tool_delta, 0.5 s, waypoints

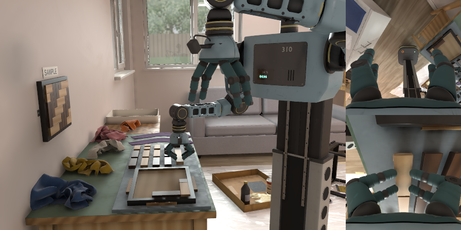R 19 463 1273, 0 100 0, -100 0 -3, 20, tips 19 -18 108, 19 18 108, -19 18 108, -19 -18 108. L 101 95 661, 0 100 0, -66 0 75, 112, tips 19 66 131, 19 -66 131, -19 -66 131, -19 66 131. Camera 491, 0 20 98, 100 2 0

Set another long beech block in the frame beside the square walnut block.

R554522469500500500485t500507496i500491493m500490494r500510494 L500500500500500500500
